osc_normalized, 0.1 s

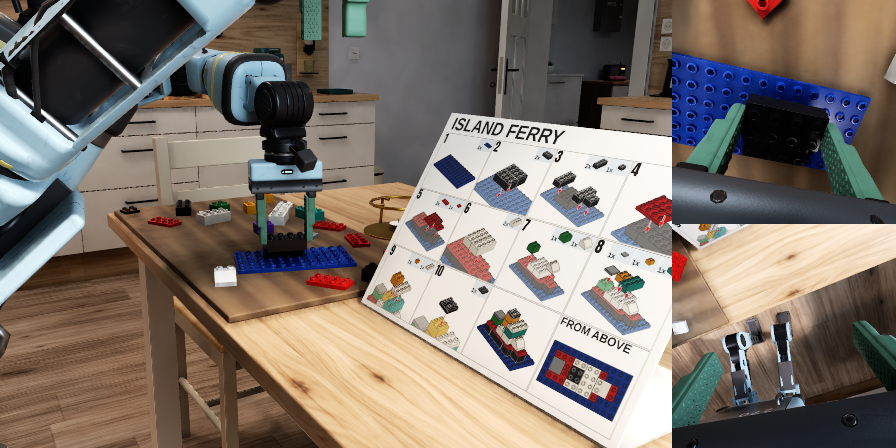R 419 -199 371, 0 0 -100, 0 -100 0, 110. L 472 155 65, 0 0 -100, -99 13 0, 62. Base. Camera 190 -823 341, 34 91 -25, 94 -35 0

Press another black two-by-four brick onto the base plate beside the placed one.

[0.000, 0.000, 0.000, 0.000, 0.000, 0.000, -1.00, 0.003, 0.006, -0.027, 0.000, 0.000, 0.000, 0.06, 0.000, 0.000, 0.000]
